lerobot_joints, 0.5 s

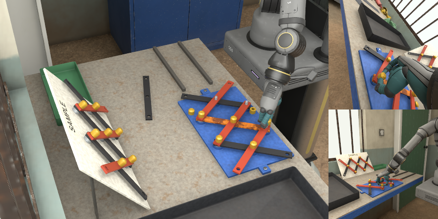R joints -57 16 3 120 -58 19 77, 315 370 35, 0 0 -100, 82 57 0, 5, tips 15 25 91, 15 49 92, 6 38 52. Torso joints 477. Base. Camera 907 1035 830, -31 -68 -66, -92 40 2
{"j1.pos": -56.6, "j2.pos": 15.6, "j3.pos": 3.3, "j4.pos": 119.9, "j5.pos": -58.4, "j6.pos": 18.6, "j7.pos": 77.1, "grip.pos": 7, "thumb_x.pos": 14.8, "thumb_y.pos": 25.4, "thumb_z.pos": 90.5, "index_x.pos": 15.2, "index_y.pos": 48.5, "index_z.pos": 91.8, "middle_x.pos": 5.5, "middle_y.pos": 38.4, "middle_z.pos": 51.9, "t1.pos": 476.8, "forward.pos": 0.0, "left.pos": 0.0, "turn_left.pos": 0.0}

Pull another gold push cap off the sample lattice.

{"j1.pos": -61.1, "j2.pos": 23.6, "j3.pos": 3.0, "j4.pos": 112.4, "j5.pos": -60.3, "j6.pos": 20.5, "j7.pos": 81.7, "grip.pos": 0, "thumb_x.pos": 14.8, "thumb_y.pos": 28.9, "thumb_z.pos": 89.0, "index_x.pos": 16.2, "index_y.pos": 43.2, "index_z.pos": 88.2, "middle_x.pos": 5.5, "middle_y.pos": 37.9, "middle_z.pos": 52.3, "t1.pos": 476.8, "forward.pos": 0.0, "left.pos": 0.1, "turn_left.pos": 0.0}
